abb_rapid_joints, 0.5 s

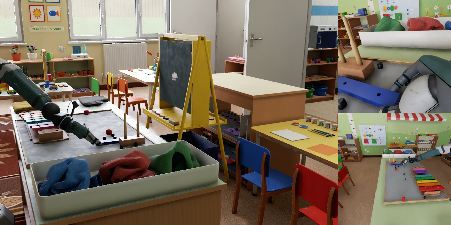R joints -47 61 67 -6 62, 577 635 25, -3 74 -67, 100 4 0, 17, tips 16 24 124, 15 68 125, 7 43 66. Torso joints 471. Base. Camera 2058 275 534, -88 41 -25, 42 91 0
MoveAbsJ [-47.3,61.3,67.1,-6.1,62.5], vmax, fine, tool0;
g_MoveTo 16.7;
Set_thumb [15.8,24.0,124.2];
Set_index [15.3,68.2,125.2];
Set_middle [6.7,43.2,66.0];
Set_torso [470.8];
Set_base [0.0,0.0,0.0];

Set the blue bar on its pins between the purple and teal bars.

MoveAbsJ [-48.8,66.4,56.6,-1.0,62.5], vmax, fine, tool0;
g_MoveTo 27.8;
Set_thumb [14.9,17.4,124.2];
Set_index [15.4,76.1,125.3];
Set_middle [6.7,43.0,73.3];
